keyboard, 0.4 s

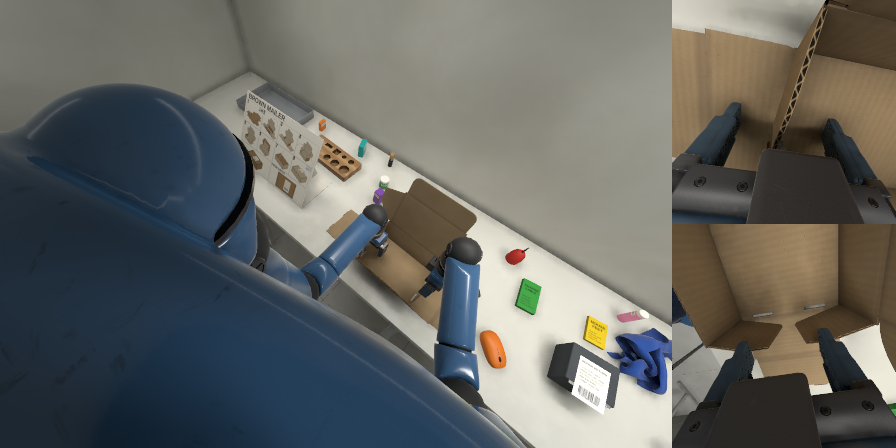R 302 797 247, -4 100 -4, 70 5 71, 74. L 133 875 421, 7 100 7, 71 0 -70, 92. Base. Camera 891, 0 86 50, 100 0 0

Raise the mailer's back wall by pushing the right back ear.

R> d1 f5 w7 i4 l4 x9
